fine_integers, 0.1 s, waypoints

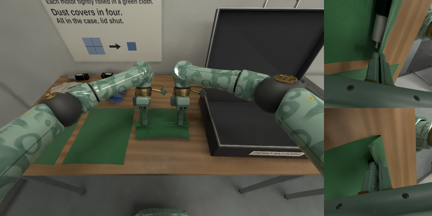R 480 -81 70, -50 0 -87, -87 0 50, 6. L 482 76 69, -51 0 -86, -86 -1 51, 2. Base. Head 0 49. Camera 164 0 522, 66 0 -75, 0 -100 0
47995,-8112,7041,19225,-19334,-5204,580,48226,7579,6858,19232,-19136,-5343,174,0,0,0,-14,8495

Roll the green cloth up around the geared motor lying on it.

48827,-8125,5776,18794,-18920,-5702,404,49080,7565,5643,18853,-18719,-5924,283,-12,3,0,-9,8496
